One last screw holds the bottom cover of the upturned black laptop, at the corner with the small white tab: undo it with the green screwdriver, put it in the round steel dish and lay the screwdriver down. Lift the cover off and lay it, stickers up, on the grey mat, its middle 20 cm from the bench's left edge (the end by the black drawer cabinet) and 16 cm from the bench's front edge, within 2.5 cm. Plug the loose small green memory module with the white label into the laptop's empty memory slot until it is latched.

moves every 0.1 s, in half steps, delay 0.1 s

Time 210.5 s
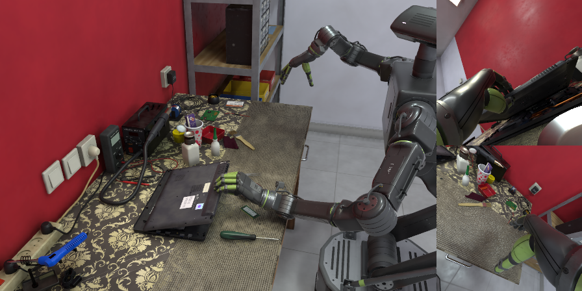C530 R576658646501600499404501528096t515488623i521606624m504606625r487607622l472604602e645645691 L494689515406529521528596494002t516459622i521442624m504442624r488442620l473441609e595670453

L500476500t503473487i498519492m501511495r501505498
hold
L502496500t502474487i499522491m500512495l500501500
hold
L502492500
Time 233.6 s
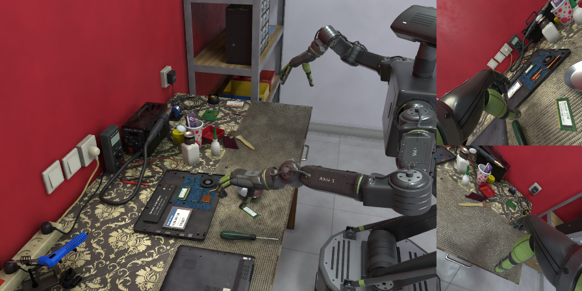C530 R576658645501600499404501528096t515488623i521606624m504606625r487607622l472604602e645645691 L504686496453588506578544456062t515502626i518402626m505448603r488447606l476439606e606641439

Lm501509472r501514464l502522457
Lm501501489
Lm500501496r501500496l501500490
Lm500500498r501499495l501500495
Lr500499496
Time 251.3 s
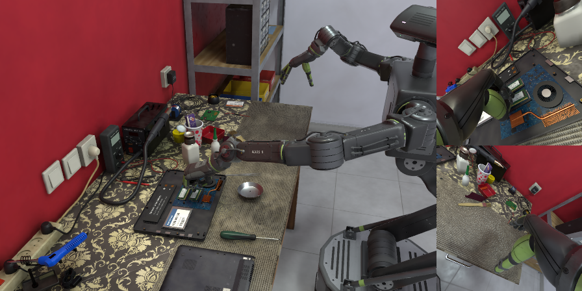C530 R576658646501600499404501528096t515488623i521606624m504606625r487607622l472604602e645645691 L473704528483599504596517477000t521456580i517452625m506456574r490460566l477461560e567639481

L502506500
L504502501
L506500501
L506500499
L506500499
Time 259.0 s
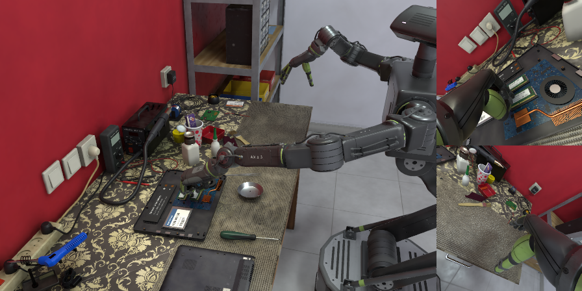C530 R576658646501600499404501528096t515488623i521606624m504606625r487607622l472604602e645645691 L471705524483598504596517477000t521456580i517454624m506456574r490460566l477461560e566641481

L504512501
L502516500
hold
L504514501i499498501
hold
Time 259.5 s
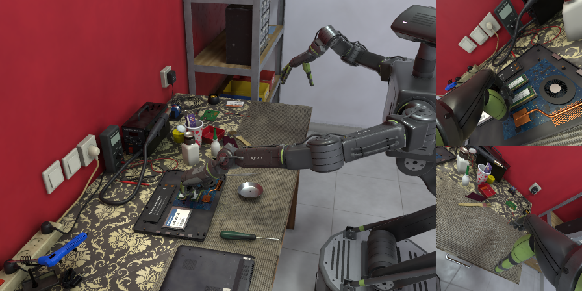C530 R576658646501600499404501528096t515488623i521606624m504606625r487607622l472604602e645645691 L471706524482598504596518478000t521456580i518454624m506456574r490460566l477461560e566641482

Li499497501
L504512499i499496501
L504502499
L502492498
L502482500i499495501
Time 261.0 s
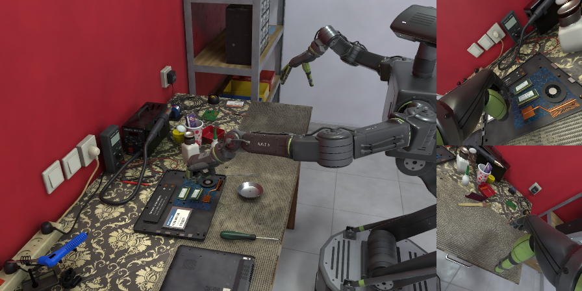C530 R576658646501600499404501528096t515488623i521606624m504606625r487607622l472604602e645645691 L477691524483599504596517477000t521456580i517452625m506456574r490460566l477461560e570632474

L498516504
L493536509
L491546511
L489544509
L493530505
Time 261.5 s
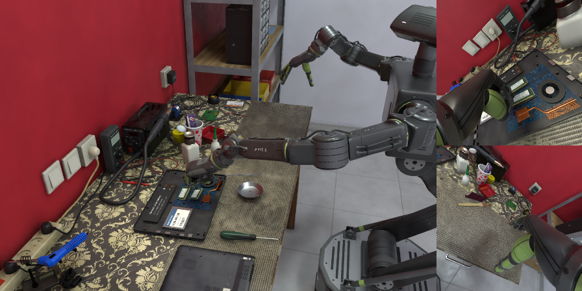C530 R576658646501600499404501528096t515488623i521606624m504606625r487607622l472604602e645645691 L474702526484599504596517477000t521456580i517452625m506456574r490460566l477461560e568637478

L500516502
L502510500
L502510498
L502508500
L502506500
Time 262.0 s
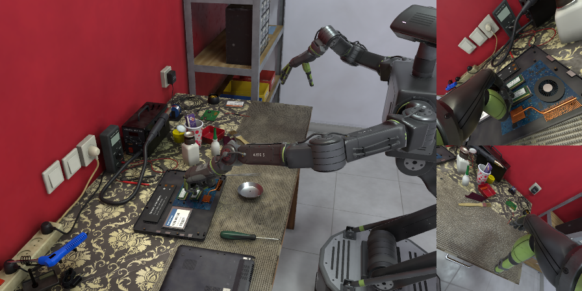C530 R576658646501600499404501528096t515488623i521606624m504606625r487607622l472604602e645645691 L474704526483599504596517477000t521456580i517452624m506456574r490460566l477461560e567639479

L502506500i500501500
L502508500
L502510500i500499500
L502512500
L502514500
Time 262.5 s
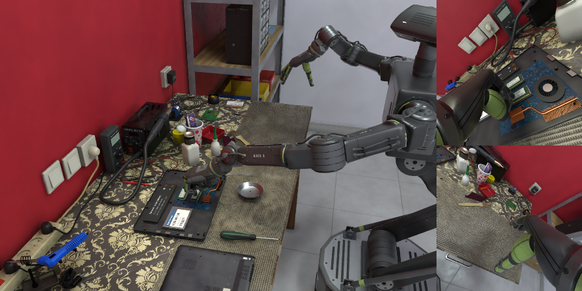C530 R576658646501600499404501528096t515488623i521606624m504606625r487607622l472604602e645645691 L473705526483598504596518478000t521456580i518455624m506456574r490460566l477461560e567640480

L502516500
L502518500i499497501
L504520501i499494502
L502520500i499497501
L502524500
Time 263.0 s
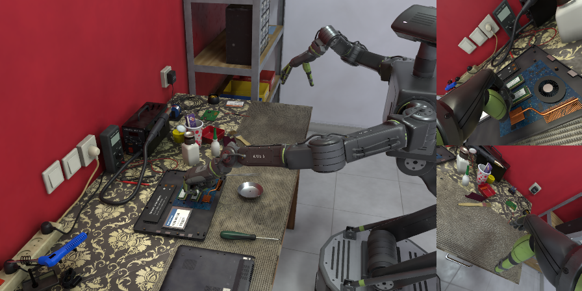C530 R577658646501600499404501528096t515488623i521606624m504606625r487607622l472604602e645645691 L473705526482598504596518478000t521456580i518456623m506456574r490460566l477461560e567641480

Li499496501
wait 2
L504518501i499495502
L506512501i499494502
L506506501i499494502
L504500501i499493502
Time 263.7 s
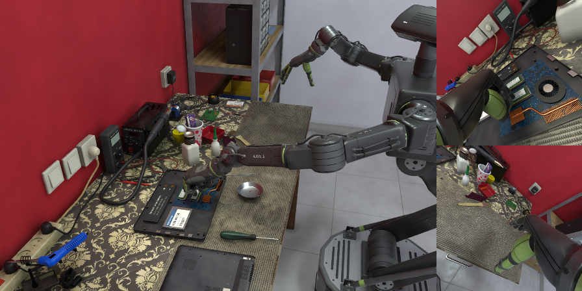C530 R576658646501600499404501528096t515488623i521606624m504606625r487607622l472604602e645645691 L473705526483598504596518477000t521456580i518454624m506456574r490460566l477461560e567640480

L504496501i499493502e498490502
L504488499i499492502
L503480494
L502474486i500498500
L502474484i500501500
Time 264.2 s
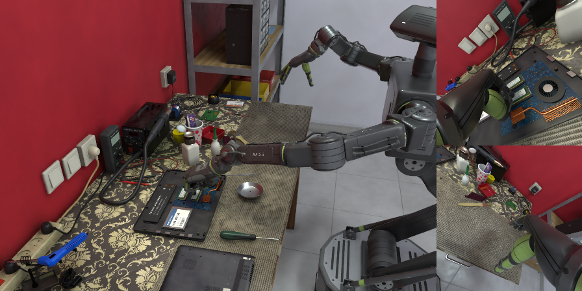C530 R576658646501600499404501528096t515488623i521606624m504606625r487607622l472604602e645645691 L473702525483599504596517477000t521456580i517451625m506456574r490460566l477461560e568638479

L502476486
L501484492
hold
hold
L502498500
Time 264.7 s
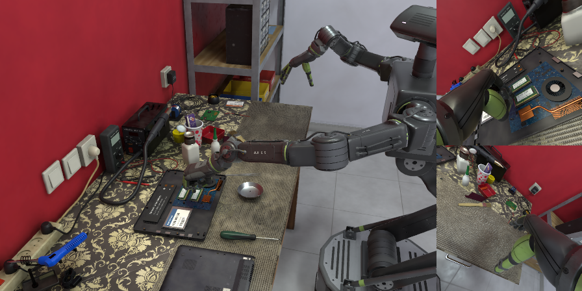C530 R576658646501600499404501528096t515488623i521606624m504606625r487607622l472604602e645645691 L473699523483599504596517477000t521456580i517452625m506456574r490460566l477461560e568637477

hold
L505506511
L505514521
L507518525
L505516523
L504514515
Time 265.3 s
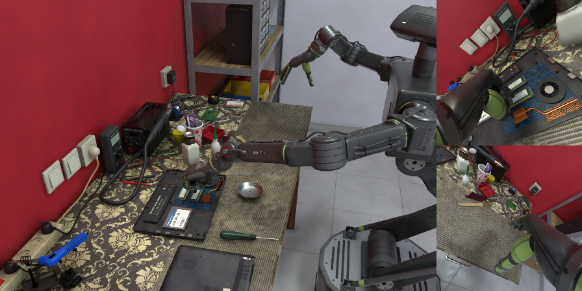C530 R576658646501600499404501528096t515488623i521606624m504606625r487607622l472604602e645645691 L474703527483599504596517477000t521456580i517452625m506456574r490460566l477461560e567638480

L503508504
L502506498
L500506498
hold
L498502502
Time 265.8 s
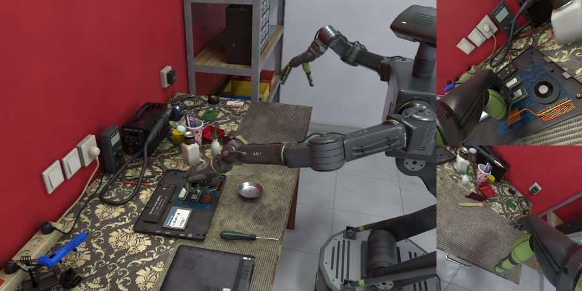C530 R576658646501600499404501528096t515488623i521606624m504606625r487607622l472604602e645645691 L474705528483599504596517477000t521456580i517452624m506456574r490460566l477461560e567640481

L496502501
L496502501
L496502501
hold
L498500502i499496501
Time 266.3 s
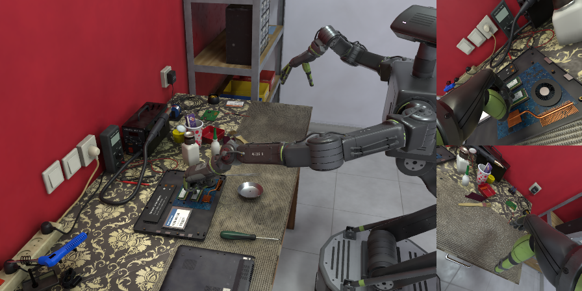C530 R576658646501600499404501528096t515488623i521606624m504606625r487607622l472604602e645645691 L473705529483599504596517477000t521456580i518454624m506456574r490460566l477461560e566640482

L496498501
L498492500
L502484496i499497501
L506478487i500501500
L507476477
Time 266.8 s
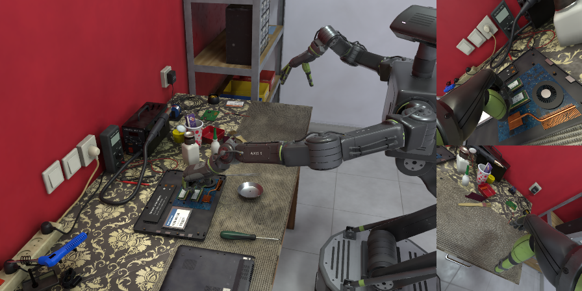C530 R576658646501600499404501528096t515488623i521606624m504606625r487607622l472604602e645645691 L472703528483599504596517477000t521456580i517450625m506456574r490460566l477461560e566639481

L507474473
L507476477e506486485
L506486487e503488492
L503492494
hold
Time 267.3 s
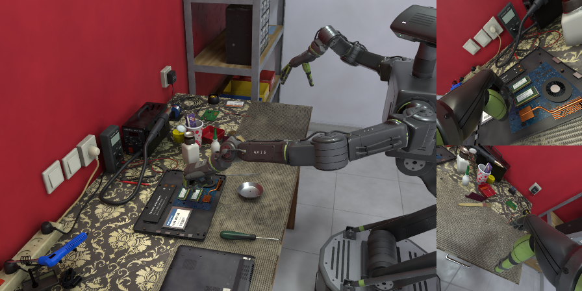C530 R576658646501600499404501528096t515488623i521606624m504606625r487607622l472604602e645644691 L473699523483599504596517477000t521456580i517452625m506456574r490460566l477461560e568636477

hold
L510470497
L521440495
L527430491
L532436488
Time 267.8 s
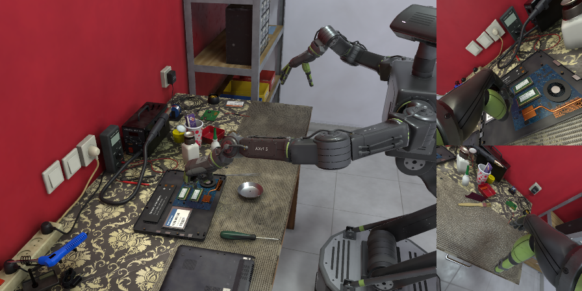C530 R576658646501600499404501528096t515488623i521606624m504606625r487607622l472604602e645644691 L476691522483598504596517477000t521456580i517452625m506456574r490460566l477461560e571632472

L543442477
L555448465e541478445
L566452458e550482440
L570454455e556488439
L572456455500500498500
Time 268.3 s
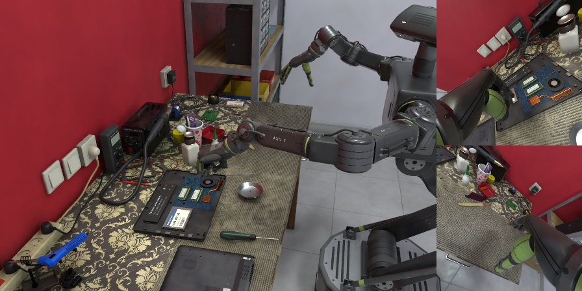C530 R576659646501600499404501528096t515488623i521606624m504606625r487607622l472604602e645645691 L490676514483598504596518477000t521456580i517452625m506456574r490460566l477461560e583627457

L570456455
L570458455
L570456455
L570456455
L566458458
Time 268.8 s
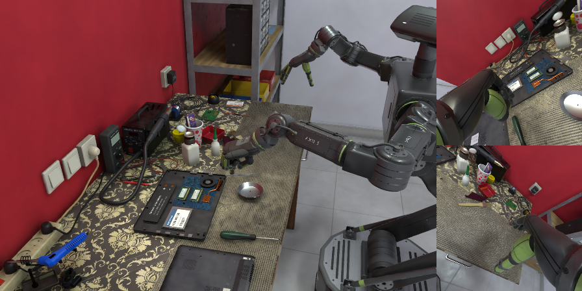C530 R576658645501600499404501528096t515488623i521606624m504606625r487607622l472604602e645645691 L509665501483598504596518477000t521456580i517452625m506456574r490460566l477461560e600631443

L541474475
L517490492500500498500
L502498500
hold
hold
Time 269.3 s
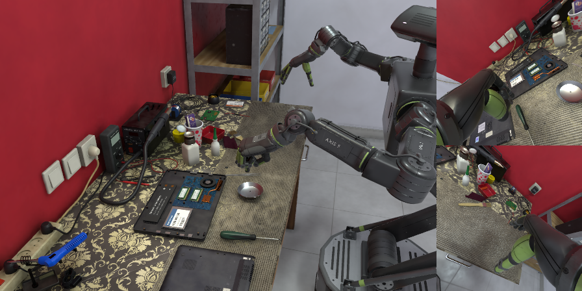C530 R576658645501600499404501528096t515488623i521606624m504606625r487607622l472604602e645645691 L516661496483599504596517477000t521456580i517452625m506456574r490460566l477461560e605633440

hold
Lt500500502i500497501m500500501
Lt499502518i499483504m500500512r500501505l501501501
Lt496519538i500463504m499491532r499498526l501503514
Lt495542540i502455500m498463546r498471551l499490538
Lt495551523i505461496m498441536r498443548l494457545
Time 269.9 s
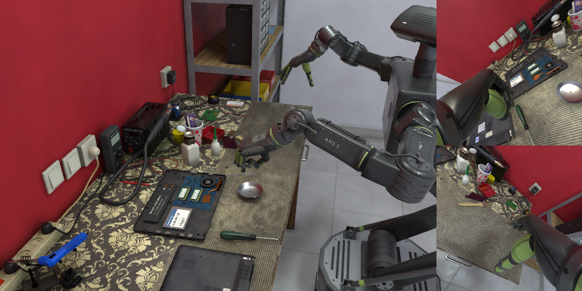C530 R576658645501600499404501528096t515488623i521606624m504606625r487607622l472604602e645645691 L516661496484599504596517477011t519465610i516425629m505452599r489461585l479464570e605633440

Li502479495m499449516r499443526l494435525
Lt499517498i502490497r499461504l496448503
Lt500507498m500491499r500482498l500477495
Ll500494497
Ll500497498
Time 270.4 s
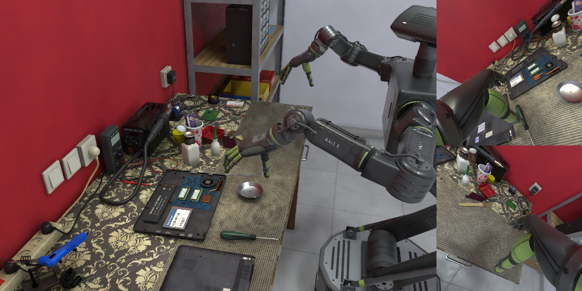C530 R576658645501600499404501528096t515488623i521606624m504606625r487607622l472604602e645645691 L516661496484599504596517477096t515511623i520398625m504394625r488394622l472399604e605633440

hold
Ll500498499
Ll500500501
Ll500500501
Ll499500500
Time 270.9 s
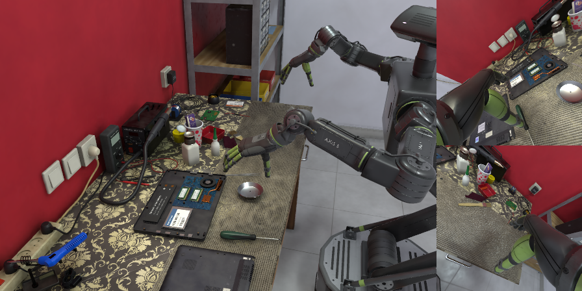C530 R576658645501600499404501528096t515488623i521606624m504606625r487607622l472604602e645645691 L516661496483599504596517477096t515512623i521398625m504394625r488393622l472396603e605633440

Ll500499499
hold
hold
hold
hold
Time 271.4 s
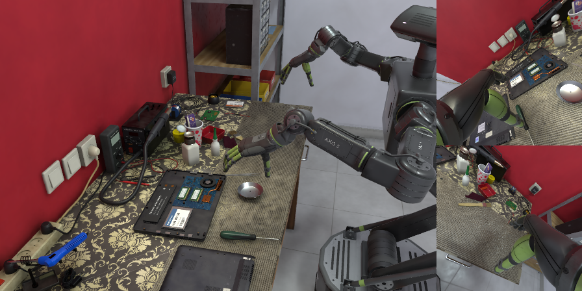C530 R576658645501600499404501528096t515488623i521606624m504606625r487607622l472604602e645645691 L516661496483599504596517477096t515512623i521398625m504394625r488393622l472396602e605633440

hold
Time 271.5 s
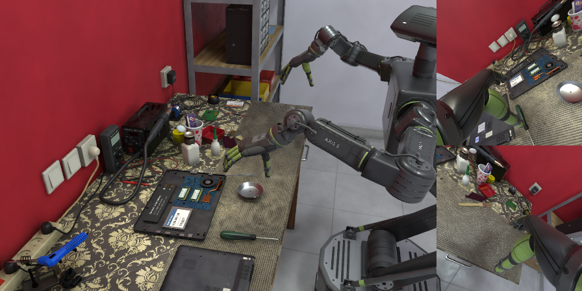C530 R576658645501600499404501528096t515488623i521606624m504606625r487607622l472604602e645645691 L516661496483599504596517477096t515512623i521398625m504394625r488393622l472396602e605633440

hold
hold
hold
hold
hold
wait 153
done
